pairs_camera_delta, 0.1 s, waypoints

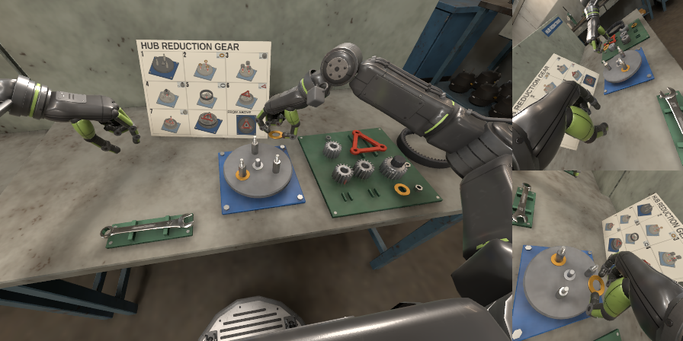R 52 -93 551, -5 69 72, -91 -33 26, 20, tips 17 23 106, 17 70 108, 7 45 65, -10 42 57, -21 41 52. L -293 -60 461, 15 56 81, -86 48 -18, 17, tips 15 -24 124, 15 -69 125, 6 -44 75, -10 -40 66, -22 -39 60. Base. Head -9 50. Camera 488, 0 -64 -77

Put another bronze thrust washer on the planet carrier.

R: position x=-57 y=-3 z=+26 rotation rx=-1.8 ry=-1.1 rz=+0.9 grip=-15 thumb thumb_x=+0 thumb_y=+4 thumb_z=-1 index index_x=+1 index_y=-5 index_z=-2 middle middle_x=+0 middle_y=+0 middle_z=+0 ring ring_x=+0 ring_y=+0 ring_z=+0 little little_x=+0 little_y=+0 little_z=+0 | L: position x=+0 y=+0 z=-1 rotation rx=-0.2 ry=-0.5 rz=+0.1 grip=+1 thumb thumb_x=+0 thumb_y=+0 thumb_z=+0 index index_x=+0 index_y=+0 index_z=+0 middle middle_x=+0 middle_y=+0 middle_z=+1 little little_x=+1 little_y=+0 little_z=+0 | base forward=+0 left=+0 turn_left=+0.0 | head pan=+0.4 tilt=-0.2
